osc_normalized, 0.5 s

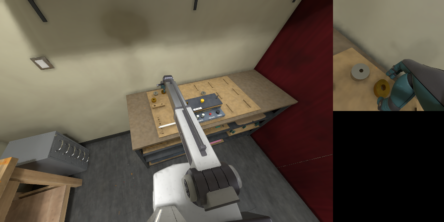R 891 116 879, -1 0 -100, 98 19 -1, 60, tips 15 10 122, 24 86 123, 6 85 123, -8 32 78, -18 33 70. Base. Camera 28 164 1658, 60 -6 -80, -9 -100 0

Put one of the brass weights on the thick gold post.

[0.014, -0.019, -0.146, 0.014, 0.012, 0.000, -0.28, 0.000, 0.000, 0.000, 0.000, 0.000, 0.000, 0.000, 0.000, 0.000, 0.000, 0.000, 0.000, 0.000, 0.000, 0.000, 0.000, 0.000, 0.000]
